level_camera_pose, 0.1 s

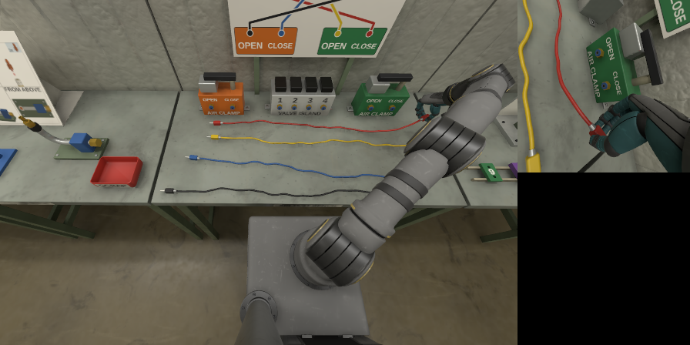R 570 534 500, 36 93 -6, -39 21 90, 10, tips 13 27 104, 18 50 105, 4 50 105. Base. Head 0 62. Camera 618, 0 88 47, 100 0 0
R643634375536593494461521590010t500500500i500500500m500500500 B500500500 E500500

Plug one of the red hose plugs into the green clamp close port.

R639632374544589494448531580000t501513496i499492497m500495498
